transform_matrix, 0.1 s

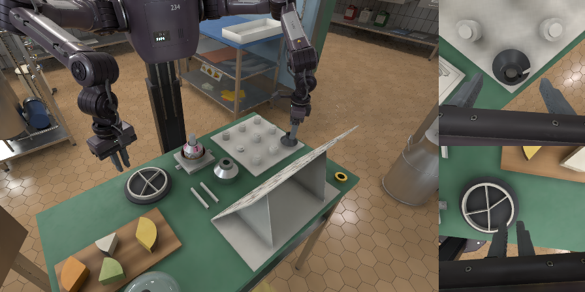R 550 -321 1007, 1 0 -100, 39 -92 1, 13. L 581 317 924, 0 0 -100, -74 67 0, 84. Base. Camera 1103 -301 1505, -66 36 -67, 48 88 0
right matrix: 0.923 0.385 0.007 0.550 0.385 -0.923 -0.003 -0.321 0.005 0.006 -1.000 1.007; gripper: 0.013
left matrix: -0.669 -0.744 -0.002 0.581 -0.744 0.669 0.001 0.317 0.001 0.002 -1.000 0.924; gripper: 0.084
base: 0.000 0.000 0.000

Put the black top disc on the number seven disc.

right matrix: 0.923 0.385 0.007 0.549 0.385 -0.923 -0.002 -0.322 0.006 0.004 -1.000 1.007
left matrix: -0.669 -0.744 0.005 0.580 -0.744 0.669 0.005 0.317 -0.007 -0.001 -1.000 0.924
